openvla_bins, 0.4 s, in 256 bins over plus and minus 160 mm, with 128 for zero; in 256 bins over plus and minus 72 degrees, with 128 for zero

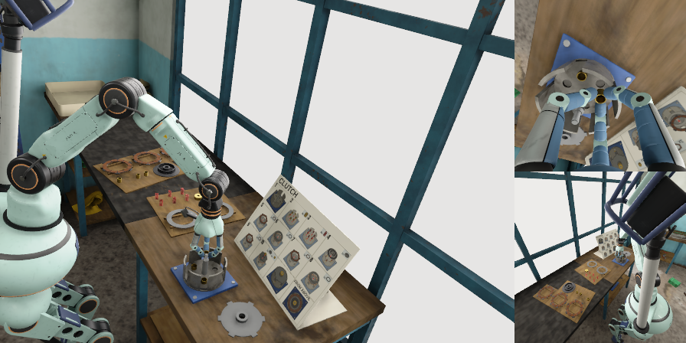R -164 258 1257, -16 87 47, 81 -16 57, 13, tips 0 -14 146, 13 7 145, -13 8 146. Base. Camera 922, 15 -87 -48

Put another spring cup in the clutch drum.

125 146 138 128 128 128 0 128 128 128 128 128 128 128 128 128 128 128 128
